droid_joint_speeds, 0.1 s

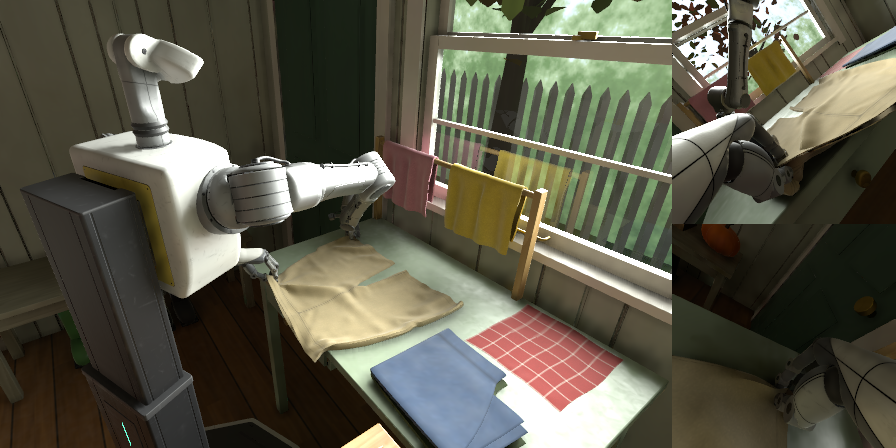R joints 79 21 -120 62 46 -15 64, 779 -22 817, 10 -11 -99, 75 66 0, 0, tips 19 51 130, 27 62 135, 6 60 134, -11 58 131. L joints 48 48 -118 124 -47 -60 108, 372 46 838, 30 -27 -92, -67 63 -40, 0, tips 20 -55 129, 23 -68 137, 5 -60 134, -11 -57 132. Torso joints 798. Base. Camera -407 -726 1598, 74 49 -46, 54 -84 -2

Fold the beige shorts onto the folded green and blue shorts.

[0.00, 0.00, -0.01, -0.01, 0.01, 0.00, 0.00, 1.00, 0.000, 0.000, 0.000, 0.000, 0.000, 0.000, 0.000, 0.000, 0.000, 0.000, 0.000, 0.000, 0.00, 0.00, 0.00, 0.00, 0.00, 0.00, 0.00, 1.00, 0.000, 0.000, 0.000, 0.000, 0.000, 0.000, 0.000, 0.000, 0.000, 0.000, 0.000, 0.000, 0.000, 0.000, 0.000, 0.00]
